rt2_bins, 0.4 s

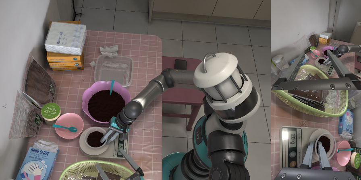R 432 -54 58, 47 27 -84, 88 -12 46, 15. L 391 133 362, 58 -76 -31, -79 -61 3, 80. Camera 358 458 1326, -3 -53 -85, -100 -4 6

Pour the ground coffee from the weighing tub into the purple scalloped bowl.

0 128 128 128 129 128 128 226 128 128 128 128 128 128 0
